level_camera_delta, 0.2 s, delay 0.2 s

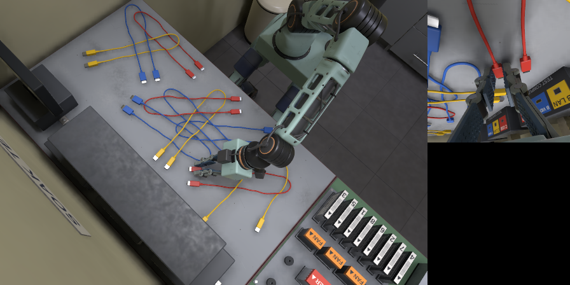R 71 942 239, -57 82 4, -7 -1 -100, 15. Base. Camera 1786, 11 94 32, 99 -12 0

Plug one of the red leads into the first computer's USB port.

R507492499500499500485 B500500500
